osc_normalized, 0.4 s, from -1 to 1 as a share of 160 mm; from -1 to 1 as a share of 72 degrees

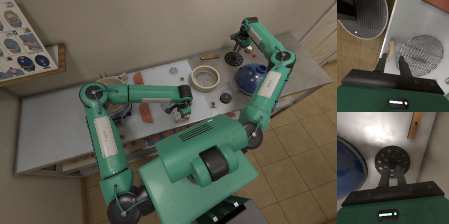R 590 -752 90, 0 1 -100, 100 2 0, 19. L 357 -150 105, 0 0 -100, 100 -5 0, 34. Base. Camera 63 87 940, 37 -19 -91, -48 -87 -1

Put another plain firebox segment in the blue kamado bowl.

[-0.003, -0.115, -0.069, -0.001, 0.001, -0.010, 0.66, 0.000, 0.000, 0.000, 0.000, 0.000, 0.000, 0.38, 0.000, 0.000, 0.000]
